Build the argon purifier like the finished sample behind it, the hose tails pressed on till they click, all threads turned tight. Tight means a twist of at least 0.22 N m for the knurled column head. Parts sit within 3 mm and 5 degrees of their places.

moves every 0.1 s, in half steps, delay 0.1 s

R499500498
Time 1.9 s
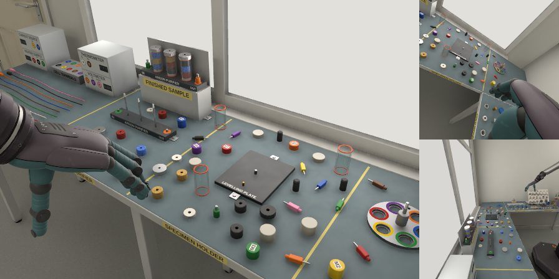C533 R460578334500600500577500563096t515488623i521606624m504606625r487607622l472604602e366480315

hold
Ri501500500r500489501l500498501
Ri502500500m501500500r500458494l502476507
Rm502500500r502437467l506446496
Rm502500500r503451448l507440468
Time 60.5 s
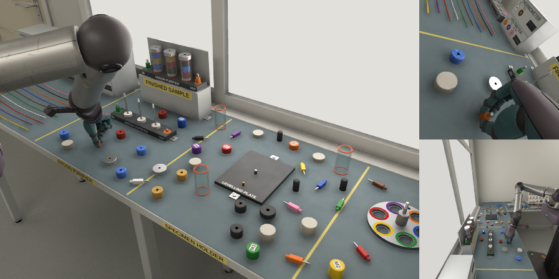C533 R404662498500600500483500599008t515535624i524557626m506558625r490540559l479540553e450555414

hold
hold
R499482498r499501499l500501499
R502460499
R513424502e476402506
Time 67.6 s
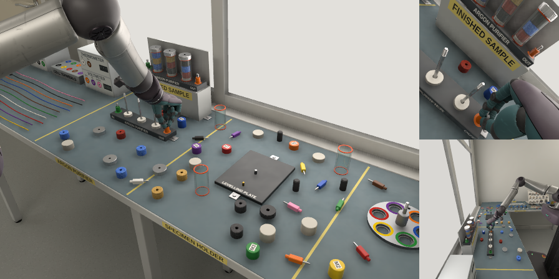C533 R459654509501600500549500587000t516538624i524550625m506551622r490541557l479541552e446542420

R499488498t500496500i500502500m500502499
Rt500494500i500504500m500505499
Rt500490500i501516500m500515502r500500503l501499503
Ri500515500m500515502r500499504l501499504
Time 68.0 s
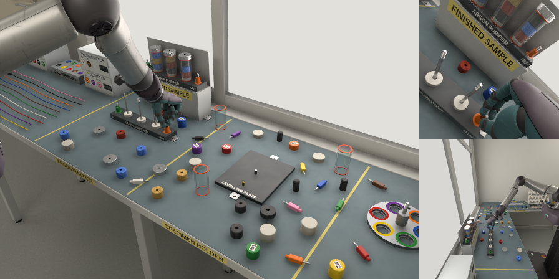C533 R459653509500600500549500587007t516533624i524554625m506555622r490540558l478540553e446540420

Rt499496500i500510500m500508502l500500503
Rm500502501r500500502l500500502
R499490498t500493500i500506501m500506501r500500502l500500502
R496472497
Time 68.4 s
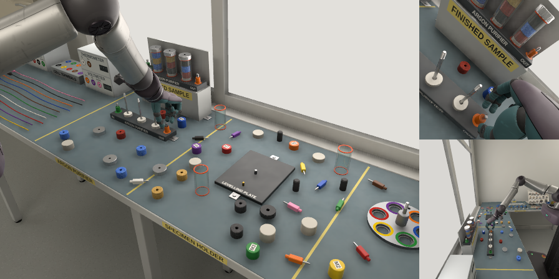C533 R459653509500600500549500587025t515527624i524567625m506567625r491540562l479539557e445540420

R490444499r500500502l500500502
R478414498t500498500r500500502e465420499
R456398499500498500500m500501500e456408495
R425398501500492500500r499501502e454410491
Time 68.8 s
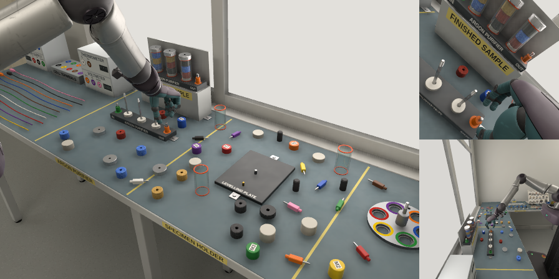C533 R458646509500600500549500587037t515521624i524572626m506573625r491540564l478539559e443533420

R395420501500486500500
R372450505500480500500
R361480504500480500500
R356500504500480500500e499506514
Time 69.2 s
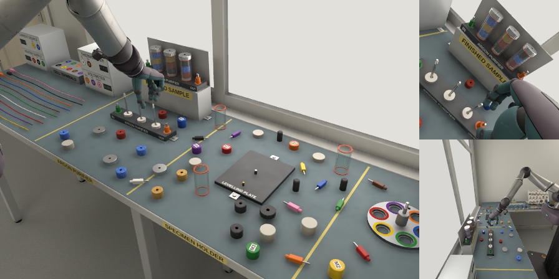C533 R445632510500600500544500590038t515520624i524573626m506573625r490540566l478539559e436521418

R353510504500480500500e507520521
R352514502501480502500e508526530
R353514504501480502500e506530540
R352516505501480502500e501534552
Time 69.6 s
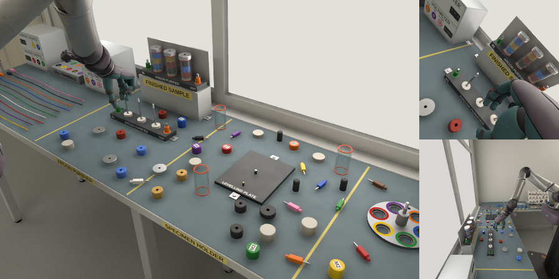C533 R419633511500600500532500595038t515520624i524573626m506573625r490540566l478539559e437523423

R353516504500480500500e497536561
R352516505500480500500e491536571
R353520504500480500500e486540578
R355526503500480500500e481546586
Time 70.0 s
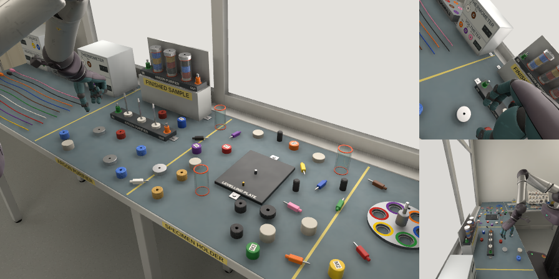C533 R396636512500600500522500598038t515520624i524573626m506573625r490540566l478539559e436529433

R368544502500482500500e481562589
R391568501500486500500e484584587
R422584500500490500500e491596574
R453584498e496590555
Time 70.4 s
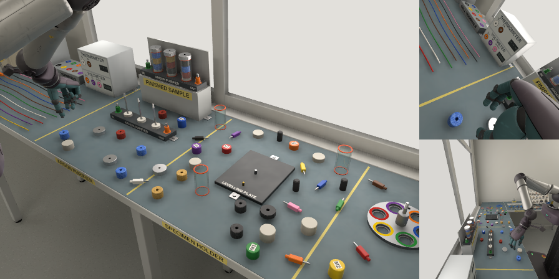C533 R377642513500600500513500599038t515520624i524573626m506573625r490540566l478539559e433536444

R477564497e501568531
R492538498
hold
hold
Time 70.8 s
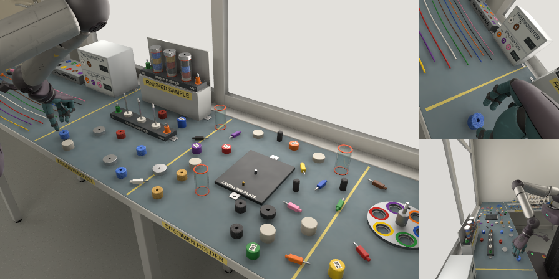C533 R372654513500600500511500599038t515520624i524573626m506573625r490540566l478539559e433549451

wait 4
R501498497
hold
hold
R503514496
R503530498
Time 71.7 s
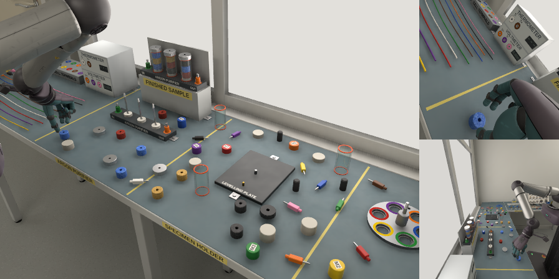C533 R372654513500600500511500599038t515520624i524573626m506573625r490540566l478539559e433549451

R503546498
R501548497t500505500i500494500m500495500
R501536497
R501522497i500494500m500495500
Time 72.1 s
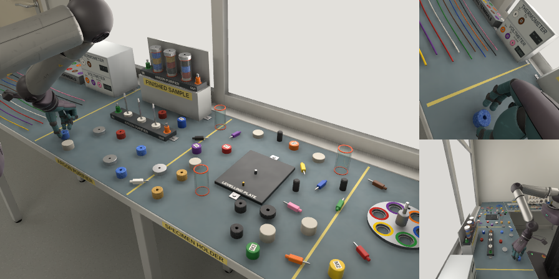C533 R372661513500600500511500599030t515524624i524568626m506570625r490540566l478539559e433555452

R501510497t500504500i499494500m500495500
Ri499494500m500495500
Rt500499500i500499499m500495500
Rt500501500i500496499m500499500
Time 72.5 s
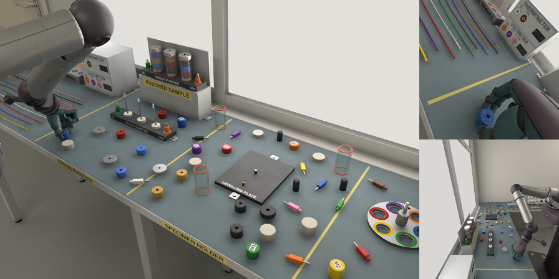C533 R372662513500600500511500599025t515524625i524565626m506565626r490540566l478539559e433556453

Rt501508499i499494499m500498499r500500499
Rt501515496i499493498m500497498r500500497l501500497
Rt502517496i499492498m500495498
Rr500500497
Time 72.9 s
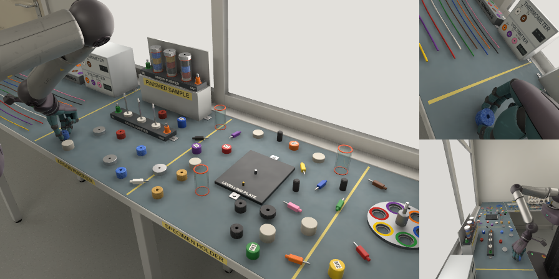C533 R372663513500600500511500599023t515526624i524564626m506564625r490540564l479539557e433556453

R501488497i498490497m500494498r500500497l501501498e505498493
R502470499l501501498
R508442502r500500497l500500498
R521410509l500500498
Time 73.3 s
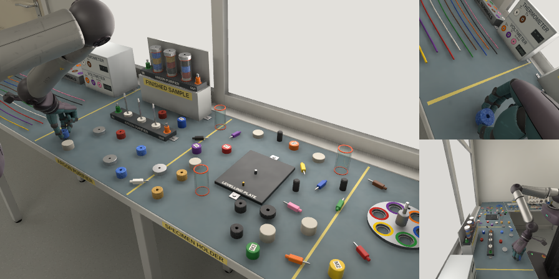C533 R373659513500600500511500599023t515526624i524564626m507564625r490540561l479540555e434554451

R543394520500508500500r500501497l500500498e496394463
R567392534500522500500e495396457
R592406545500534500500r500501498l500501498e494414460
R608422554500540500500e492432465
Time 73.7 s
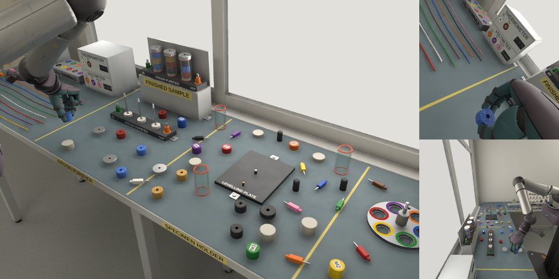C533 R381643518500600500519500598023t515526624i524564626m507564625r490541558l478540552e433538446

R618434560500540500500r500501498e493448472
R622440563500540500500e495462478
R624444562500540500500e494472485
R624444562502540499500r500502499l500501500e495480491
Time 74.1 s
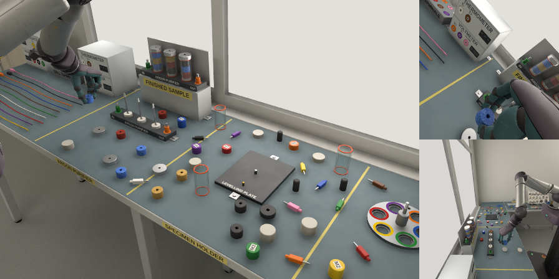C533 R400634528500600499540500591023t515526624i524564626m507564625r490542556l478541551e432530442

R620456559502540499500e495494503
R611476555502538499500e500512512
R588504543500530500500
R558528527
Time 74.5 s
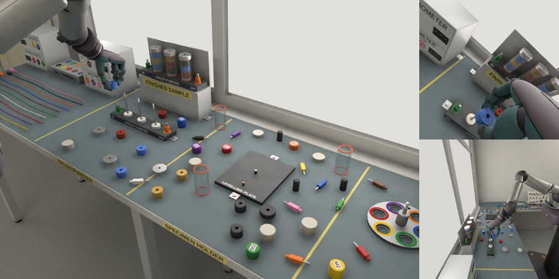C533 R418629537500600500558500581023t515526624i524564626m507564625r490544556l478542551e432531442

R530534513
hold
hold
hold
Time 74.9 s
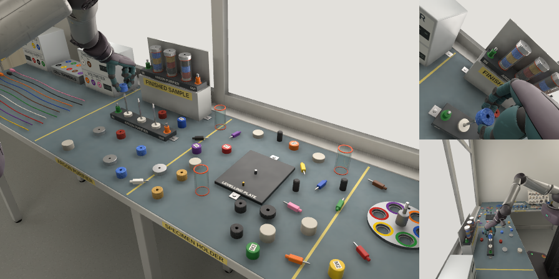C533 R422633539500600499561500579023t515526624i524564626m507564625r490544556l478542551e432534444

hold
hold
R498502497
R498506497
R498510497
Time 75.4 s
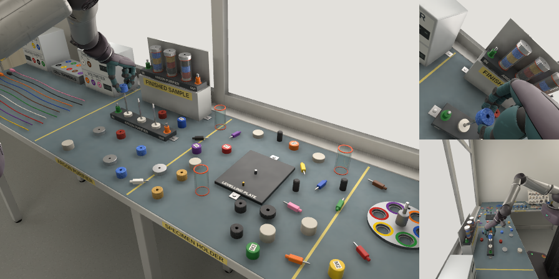C533 R422634539500600500561500579023t515526624i524564626m507564625r490544556l478542551e432535445

R499512498
R501512497
R501512497
R501512497
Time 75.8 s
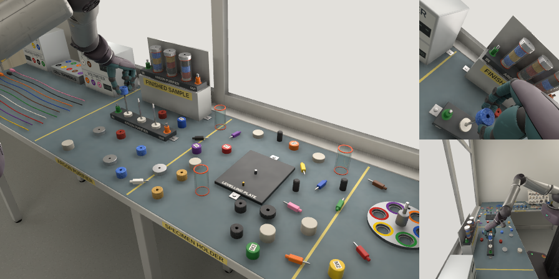C533 R422636539500600500561500579023t515526624i524564626m507564625r490544556l478542551e432536445

R498512497
hold
hold
hold
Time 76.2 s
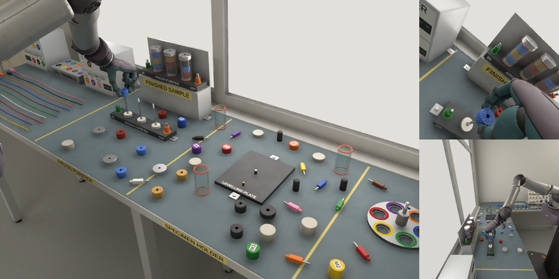C533 R421638539500600500561500579023t515526624i524564626m507564625r490544556l478542551e432537446

R501498497
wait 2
R501510497
R501524497
R499546498
R499560498
